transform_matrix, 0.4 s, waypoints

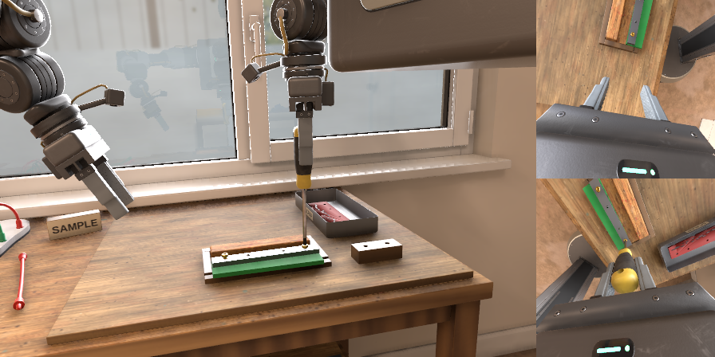R 445 -53 940, 0 0 -100, 80 -60 0, 33. L 552 216 890, -17 -45 -88, -94 35 0, 56. Camera -41 326 1048, 82 -52 -23, -54 -84 -5
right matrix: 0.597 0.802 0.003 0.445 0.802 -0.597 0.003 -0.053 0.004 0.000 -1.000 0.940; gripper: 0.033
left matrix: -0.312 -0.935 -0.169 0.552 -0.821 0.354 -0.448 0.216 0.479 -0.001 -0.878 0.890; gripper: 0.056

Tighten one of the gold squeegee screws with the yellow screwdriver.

right matrix: 0.568 0.823 -0.001 0.446 0.823 -0.568 -0.002 -0.053 -0.003 0.000 -1.000 0.943; gripper: 0.001
left matrix: -0.312 -0.935 -0.169 0.553 -0.820 0.355 -0.448 0.215 0.479 -0.001 -0.878 0.890
